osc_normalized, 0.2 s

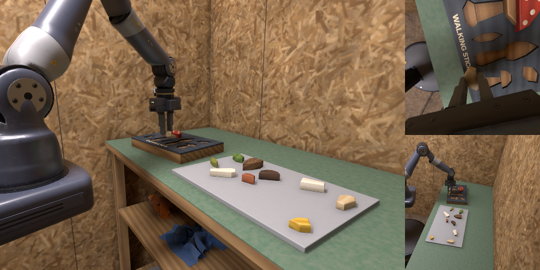R 527 73 101, 0 0 -100, 100 -4 0, 23. Camera -89 -609 286, 75 62 -22, 64 -77 0

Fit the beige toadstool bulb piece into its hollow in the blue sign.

[0.111, 0.363, -0.020, -0.012, 0.005, -0.047, 0.75]
